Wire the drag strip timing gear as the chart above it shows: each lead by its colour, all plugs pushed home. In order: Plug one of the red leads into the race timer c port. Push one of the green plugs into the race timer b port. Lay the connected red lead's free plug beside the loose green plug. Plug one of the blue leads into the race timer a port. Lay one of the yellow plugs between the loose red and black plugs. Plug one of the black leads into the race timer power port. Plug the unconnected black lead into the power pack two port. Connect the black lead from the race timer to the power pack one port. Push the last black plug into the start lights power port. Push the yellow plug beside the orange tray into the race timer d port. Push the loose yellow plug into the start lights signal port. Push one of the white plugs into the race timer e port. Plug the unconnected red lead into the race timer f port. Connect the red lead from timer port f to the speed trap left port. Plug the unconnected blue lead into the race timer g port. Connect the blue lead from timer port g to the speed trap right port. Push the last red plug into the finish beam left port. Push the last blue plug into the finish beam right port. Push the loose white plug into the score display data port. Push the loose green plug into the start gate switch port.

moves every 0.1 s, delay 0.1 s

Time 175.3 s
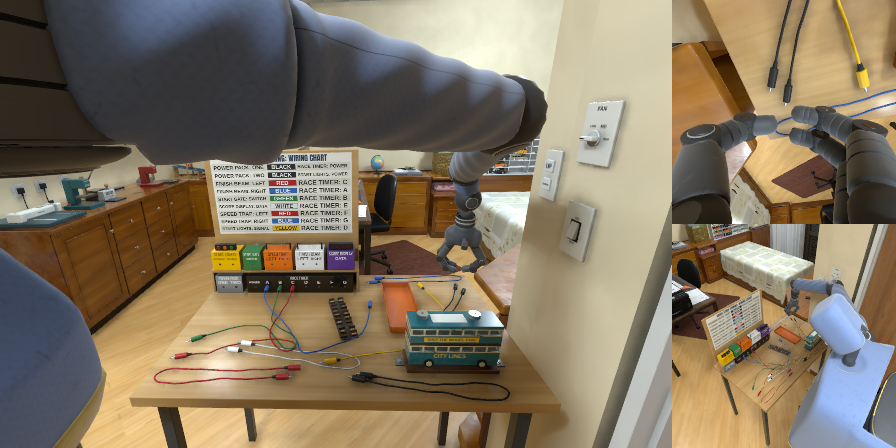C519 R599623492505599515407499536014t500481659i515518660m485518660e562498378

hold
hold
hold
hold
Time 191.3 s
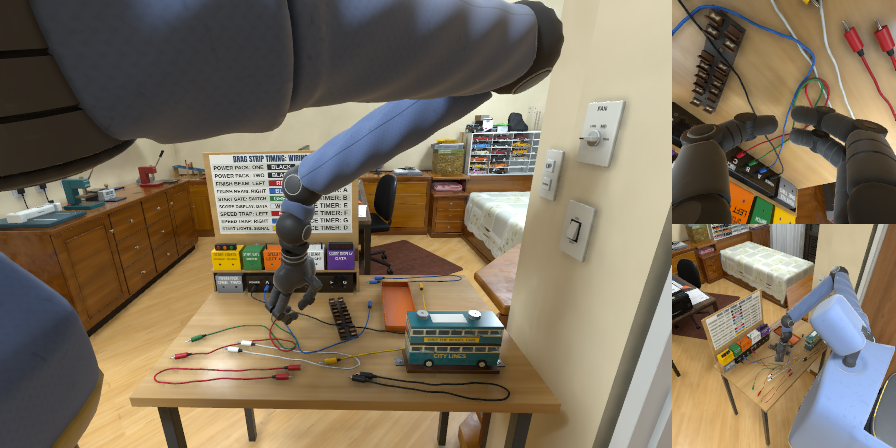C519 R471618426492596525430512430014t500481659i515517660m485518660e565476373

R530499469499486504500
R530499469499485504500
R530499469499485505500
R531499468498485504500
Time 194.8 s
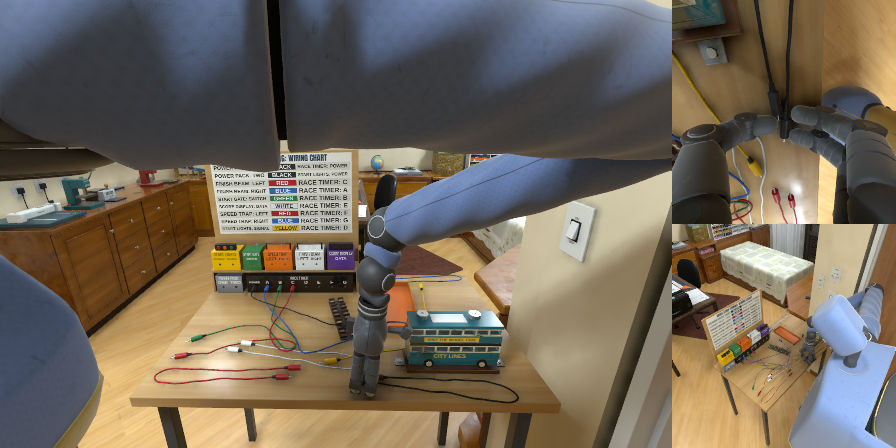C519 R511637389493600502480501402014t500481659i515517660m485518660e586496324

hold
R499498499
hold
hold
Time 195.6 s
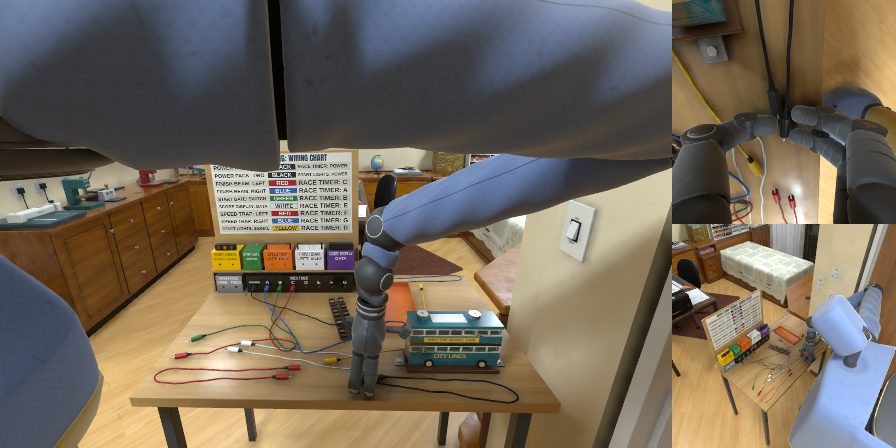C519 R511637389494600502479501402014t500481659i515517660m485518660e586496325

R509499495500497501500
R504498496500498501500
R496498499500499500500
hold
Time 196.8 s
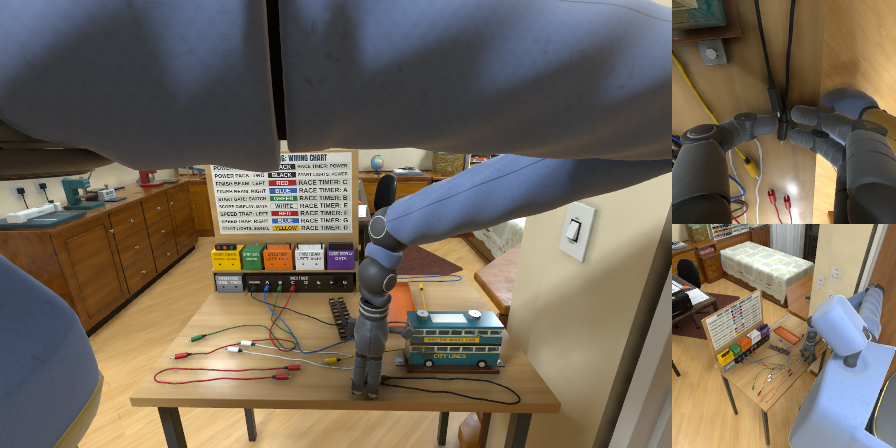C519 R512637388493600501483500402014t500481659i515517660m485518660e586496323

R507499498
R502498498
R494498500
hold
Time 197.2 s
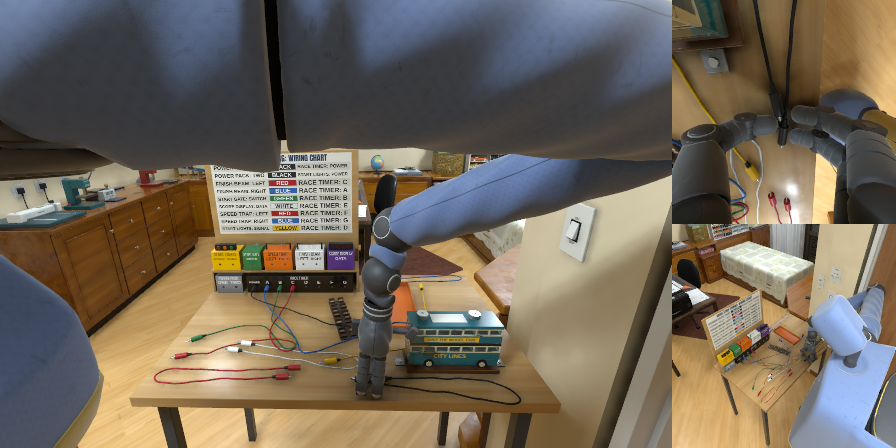C519 R514637388493600501483500402014t500481659i515517660m485518660e587496321

R497499500
hold
hold
hold
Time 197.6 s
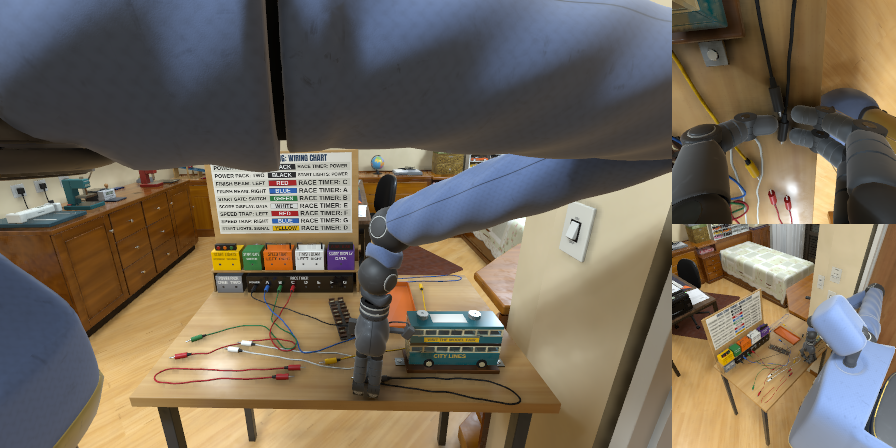C519 R512637388493600501483500402014t500481659i515517660m485518660e587496323

hold
hold
Rt500505500i500495500m500495500
R499498500
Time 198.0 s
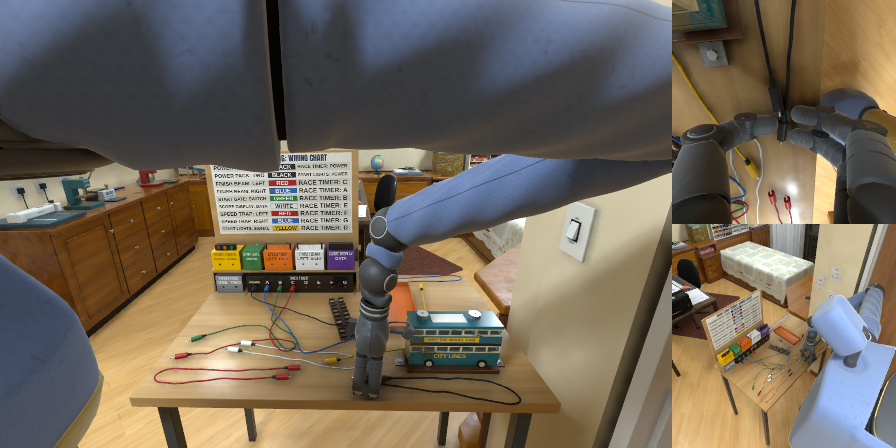C519 R512637388493600501483500402014t500481659i515517660m485518660e587496323

Rt500505500i500495500m500495500
Rt500504500i500495500m500495500
Rt500499500i500495500m500499500
Ri500495500
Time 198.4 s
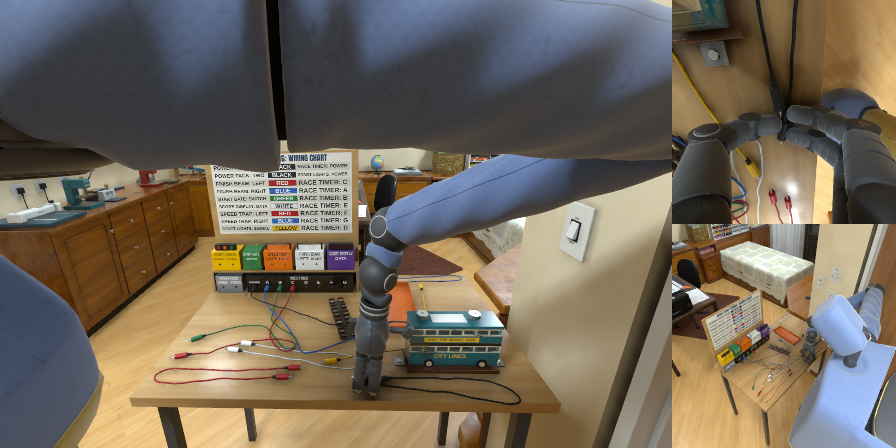C519 R512637388493600501483500402004t500486659i515512660m485513661e587496323

Rt500505497i500496498m500495498
Rt500505497i500499498m500496498
Rt500505498i500499498
hold
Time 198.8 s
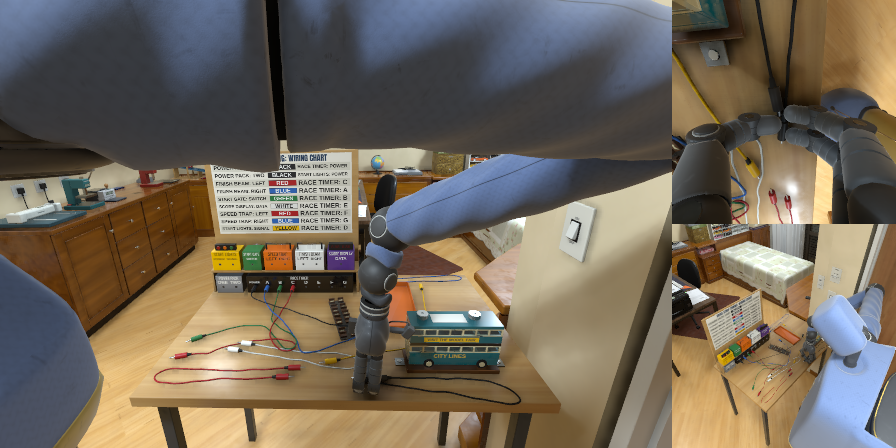C519 R512637388493600501483500402003t500485659i515510660m485513661e587496323

Rt500505497i500497498m500495497
Rt500506497
R499497499m500494497
R499487499i500496498
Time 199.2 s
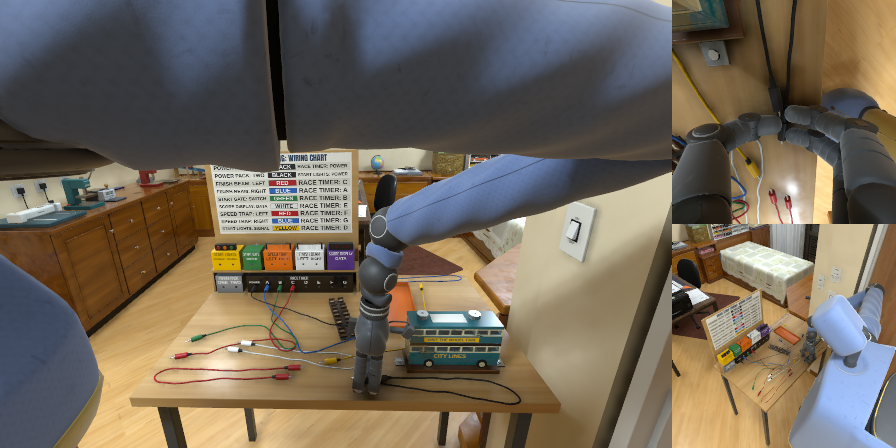C519 R512637388493600501483500402003t500486659i515510660m485513661e587496323

R496475500500501500500t500507496m500493497
R484469501500505500500
R471467503500509500500t500508495i500495497m500492496
R461467506500512499500i500494497
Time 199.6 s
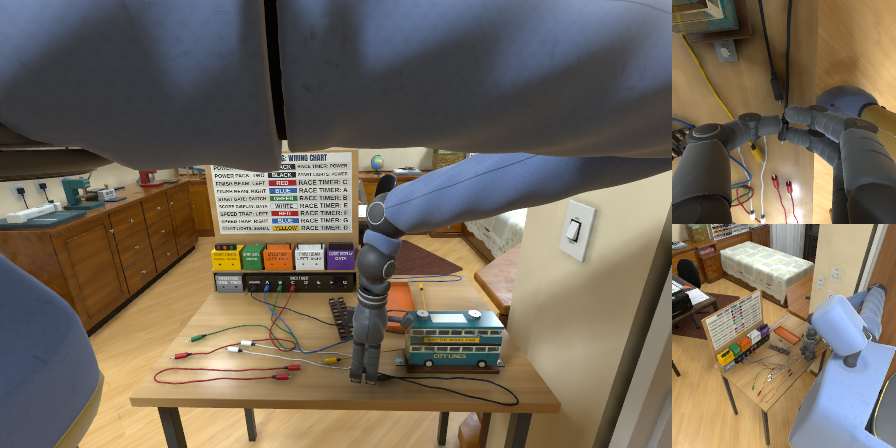C519 R510629389493600502480501402003t500486659i515510660m485513661e587495321

R456467508500513499500t500509495m500491496e492494536
R454468510500514500500i500494496e487490543
R453469513500515500500t500510494i500493496m500491495e485489548
R454473516500515499500e480493553
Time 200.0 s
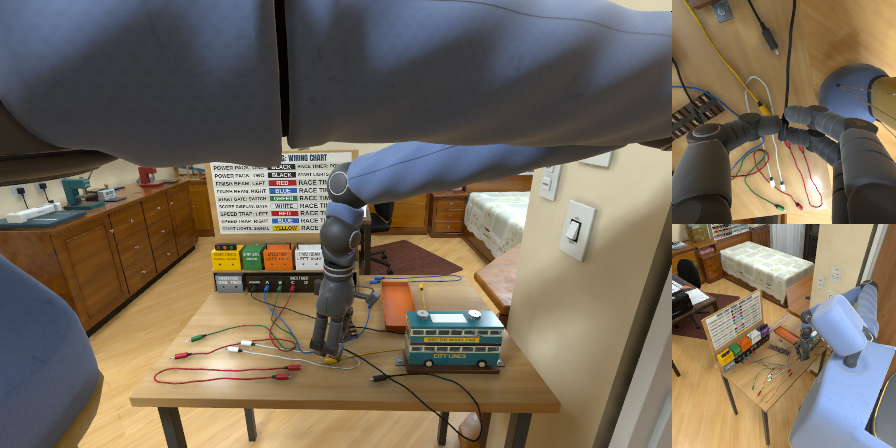C519 R492615393494600504461502408003t500486659i515510660m485513661e583492336

R454476521500514499500t500511494i500492496m500490495
R455481526500514500500e471490557
R455484531501515500500t500512493i500492495m500489494e468490556
R457485532501514500500e466491552
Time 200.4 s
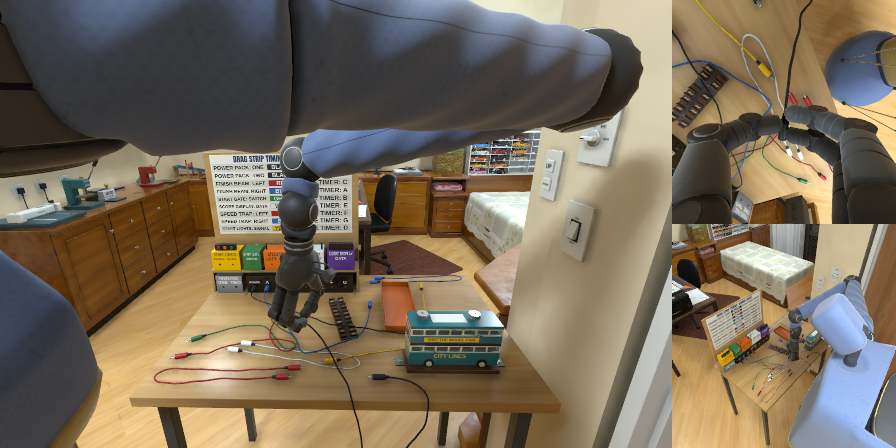C519 R474605402496600506442502418003t500486659i515510660m485513661e573488362

R458486533500514500500t500513492i500490494m500487493e463491550
R458489534501514500500e462488547
R458493535501515499500e458481547
R459495537501515499500e456481544
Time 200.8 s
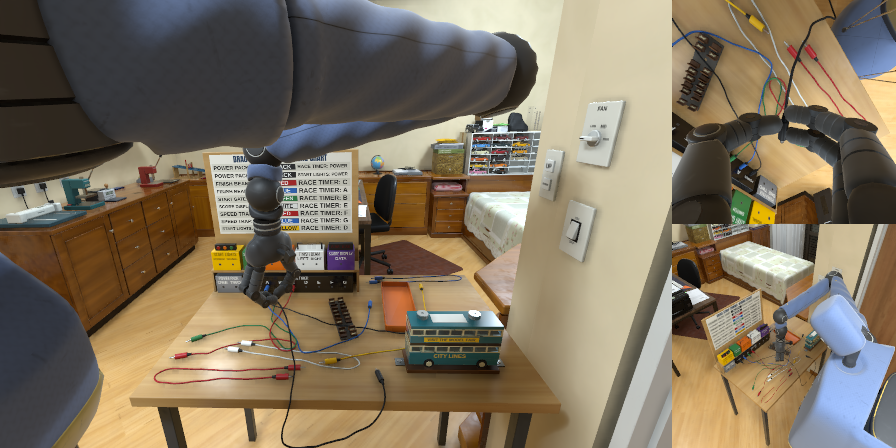C519 R456600417498600507426503433003t500486659i515510660m485513661e557483385

R460499538501515499500e458490539
R461503539501516500500e457500535
R462506539501516500500
R463508539501515499500
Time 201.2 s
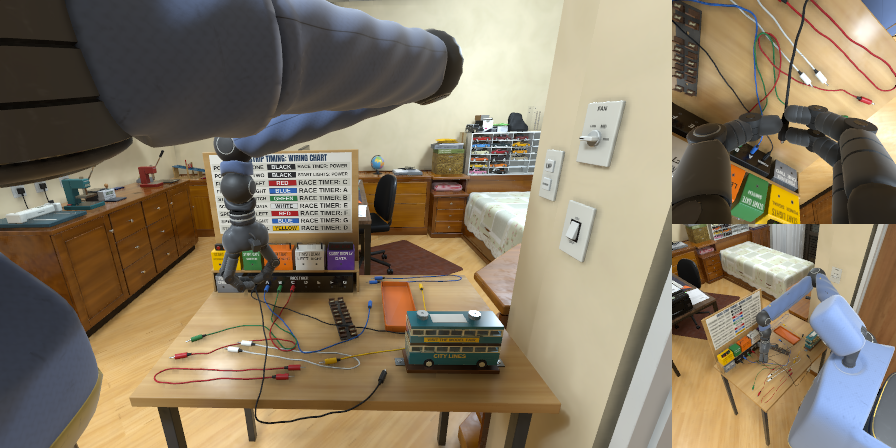C519 R439600435501600508412505452003t500486659i515510660m485513661e537478405

R463510540502515499500
R464514538502515499500e457512526
R467518536501515499500e458515523
R470526534501514499500e461521520
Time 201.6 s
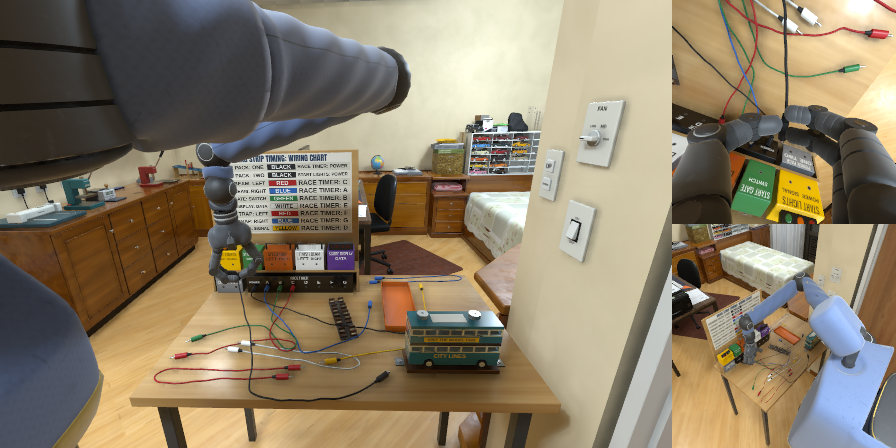C519 R424605452504600508404506473003t500486659i515510660m485513661e518481418

R473534530502512500500e462525517
R477540526502510500500
R481541521502508500500
R486535515501506500500
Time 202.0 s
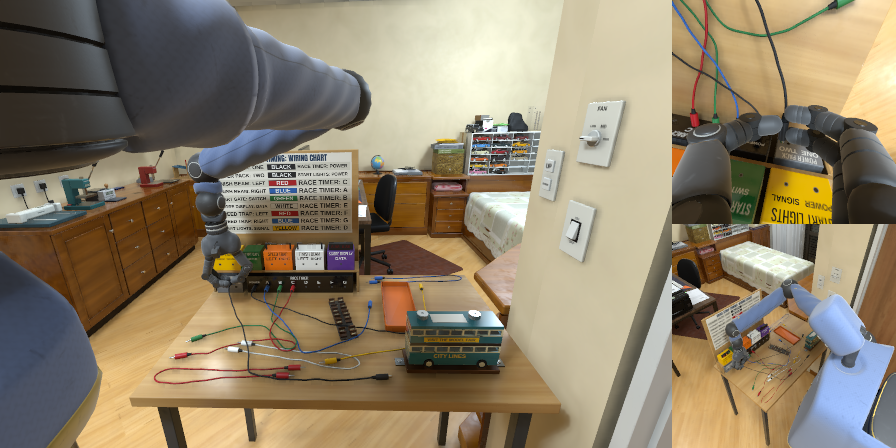C519 R413619467507600507401507492003t500486659i515510660m485513661e500490427

R490524511501505500500
R495512505
hold
hold
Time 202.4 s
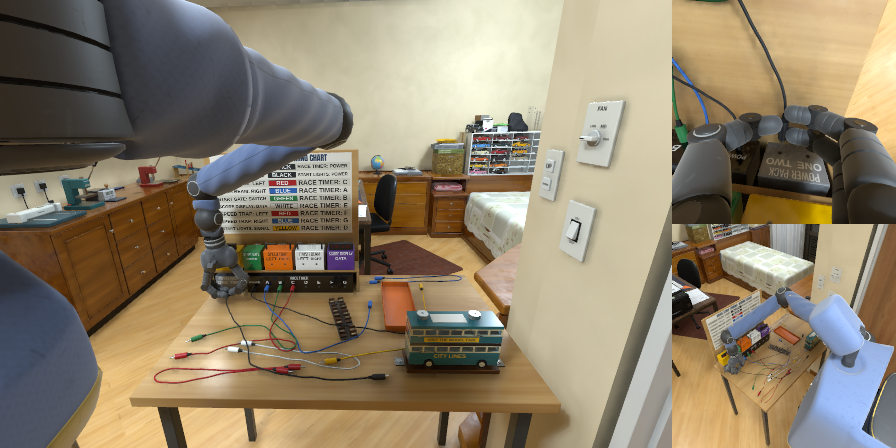C519 R408631472507600506400507499003t500486659i515510660m485513661e493499429

hold
R500499499501500500500
hold
hold
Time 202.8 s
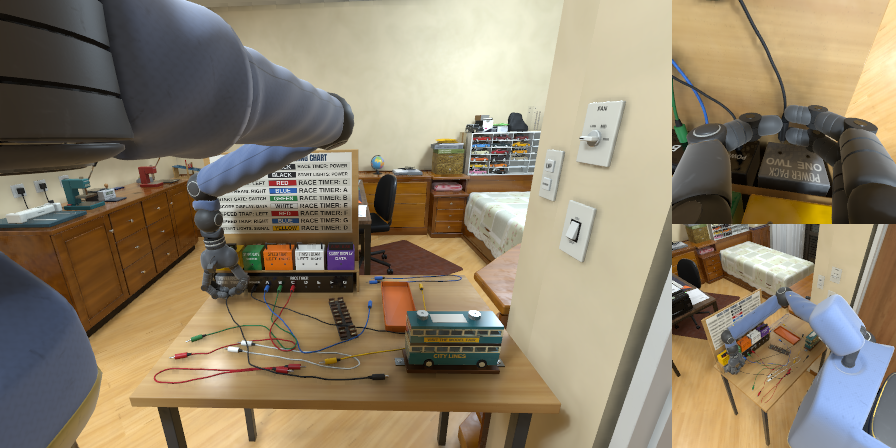C519 R408631472507599507400507499003t500486659i515510660m485513661e493499429

R499498499
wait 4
R499500504t500515490i500489493m500485492
R500502508500501500500t500516490i500488493
R500503510
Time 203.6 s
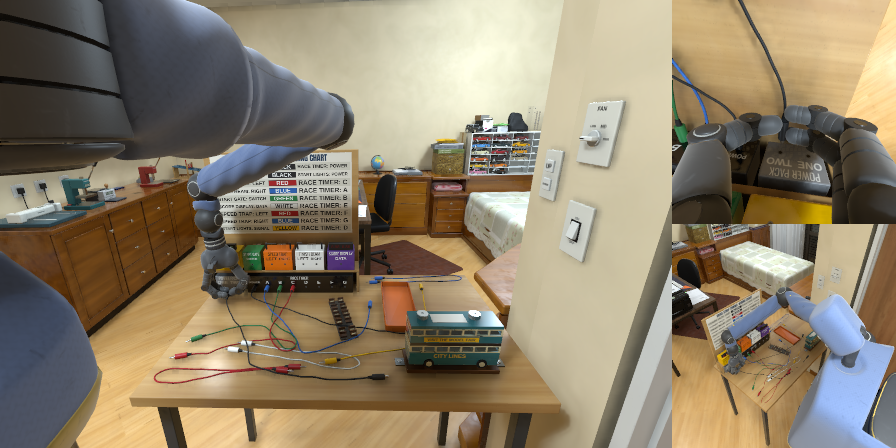C519 R408631473507599508400507499003t500486659i515510660m485513661e493500429

R499502510
R499501509500501499500t500516489
R499500508e493500502
R499500507501500500500e494500502
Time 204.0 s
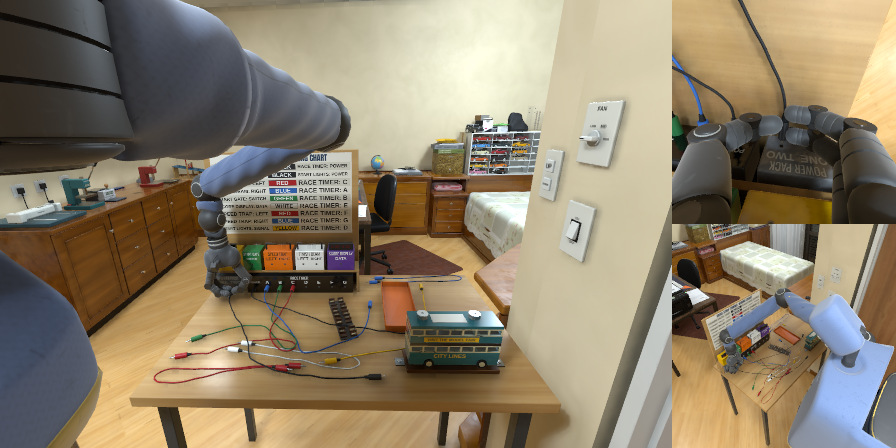C519 R408632477508599507400507500003t500486660i515510661m485513661e491500430

R499499506
R499498504
hold
hold
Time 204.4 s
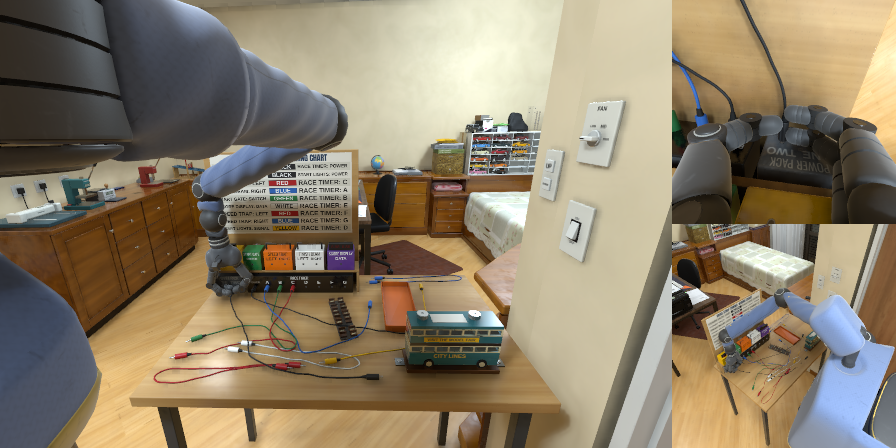C519 R409633479508599507400508500002t500487659i515509661m485513661e490500430

hold
R499497504
R499497506
R499496507
R499496508
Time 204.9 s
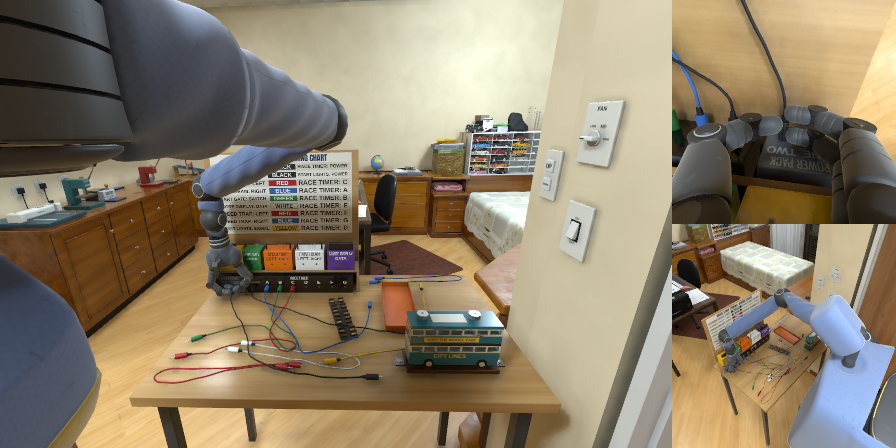C519 R409633480508599507400508500002t500487659i515509661m485513661e490500430

R498497508
R499497507
R499497508
hold
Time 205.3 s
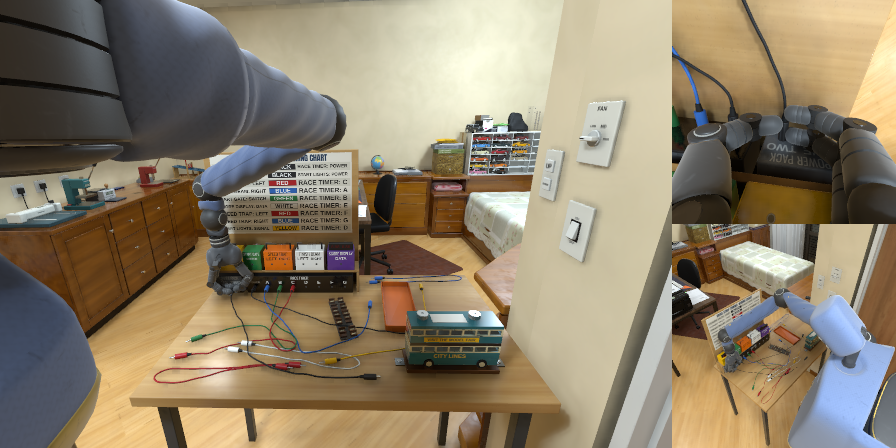C519 R409632481508599507400508500002t500487659i515509661m485513661e489500430

hold
R499497504
R499498500
R499499499t500510493i500493495m500490494
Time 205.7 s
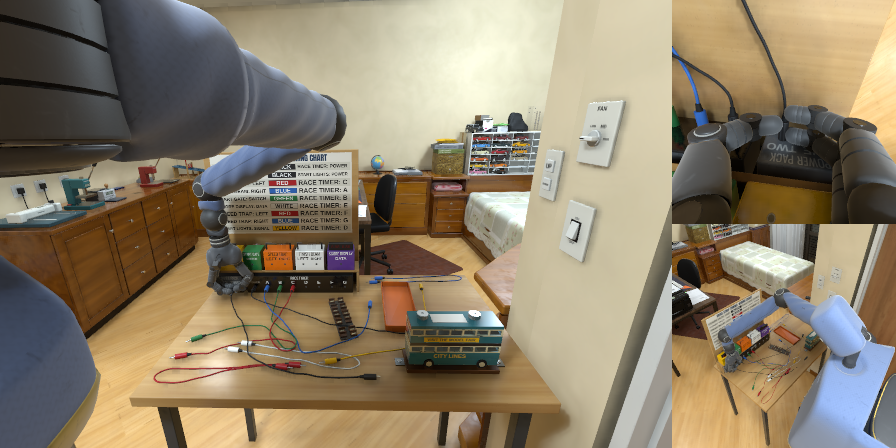C519 R409632481508599507400508500002t500487659i515509660m485513661e489500430

R499499498t500499498i500504498m500500497
Rt500491501i500511500m500507499
R499498498t500490501i500512500m500509499
R499498498t500491500m500509500
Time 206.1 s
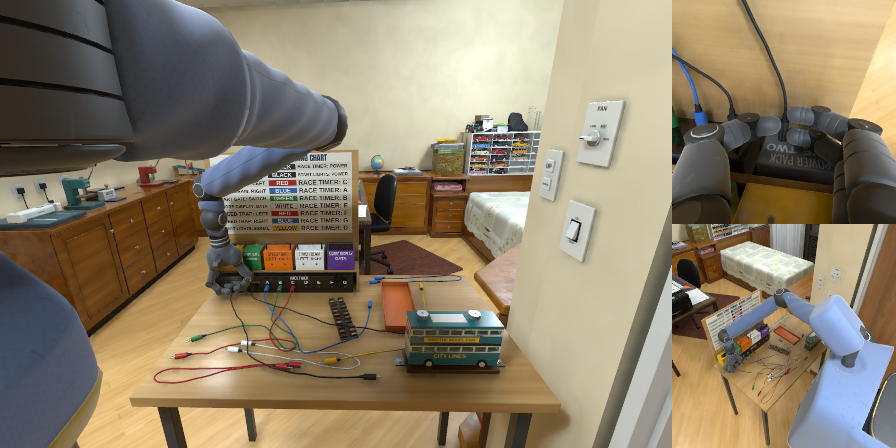C519 R409633481508599508400508500011t500482659i515515660m485516660e490500430

Rt500497499i500504500m500504500
Ri500501500
Rm500499500
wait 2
R499490494
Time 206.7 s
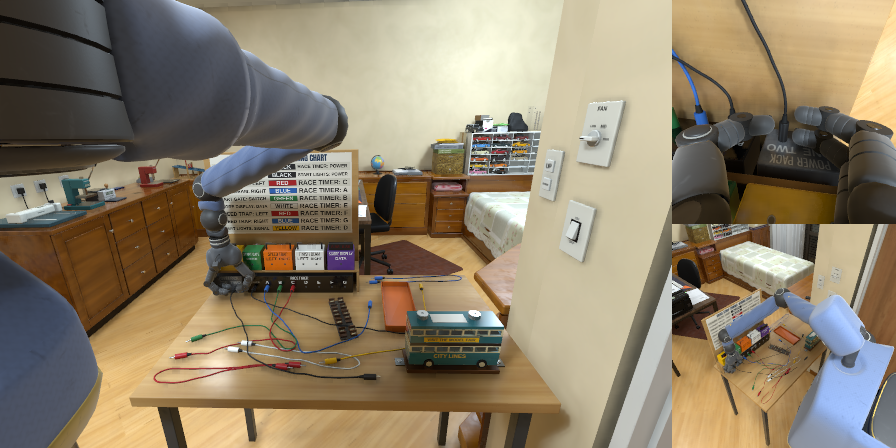C519 R409633480507599508400507500022t500477659i515521660m485521660e490500430

R500481489500501500500t500504500i500496500m500496500
R506474487500502500500t500503498i500497499m500498499
R517472487500504500500t500503500i500497500m500498500e520485495
R533474486500507500500t500503499i500497499m500497499e534485489
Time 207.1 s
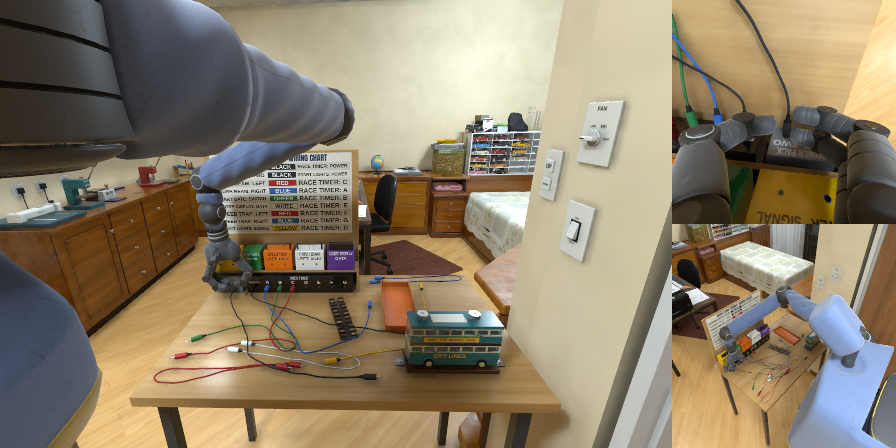C519 R411625476507599508400507503016t500480658i515519660m485519659e494497429

R547478484500510500500t500507496i500494497m500494497
R557486484500512501500t500500499i500499500m500499500e554493477
R560495483501512501500t500503499i500496499m500497499e552497475
R562498484501513500500t500497503i500503502m500502502e552498472
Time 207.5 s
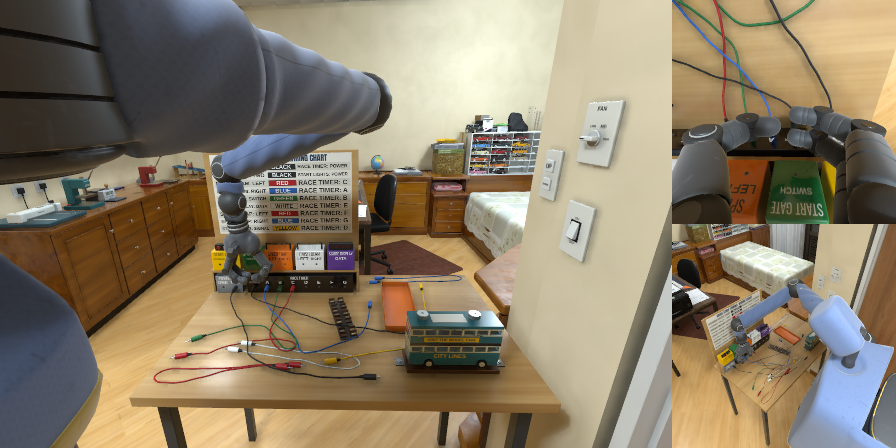C519 R431618470507599508402506518009t500484656i515515658m485515658e512491421

R561498484500513500500m500502502
R562499483500513500500t500497502
R562498484501513500500
R561498484501513500500e546499463
